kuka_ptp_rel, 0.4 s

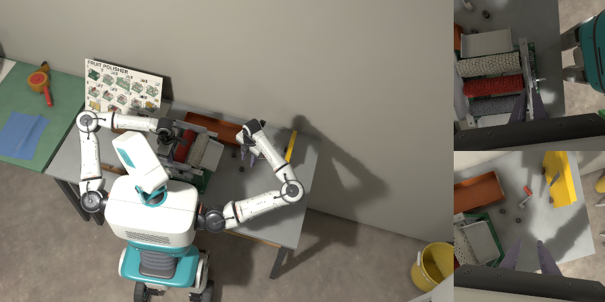R joints 134 65 -115 110 -69 99 77, 392 -331 214, 0 -1 -100, -58 -82 0, 41. L joints 119 18 -98 106 -63 84 -13, 359 20 190, 0 0 -100, -99 14 0, 13. Torso joints 351. Base. Camera -559 -346 1832, 52 6 -85, 15 -99 2

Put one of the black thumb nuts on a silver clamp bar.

R: PTP_REL {A1 -5.26, A2 -3.88, A3 1.13, A4 -2.67, A5 -1.51, A6 -3.52, A7 -14.82}
L: PTP_REL {A1 3.69, A2 6.11, A3 -0.29, A4 0.89, A5 2.98, A6 2.81, A7 9.28}
L: GRIP(20.2)
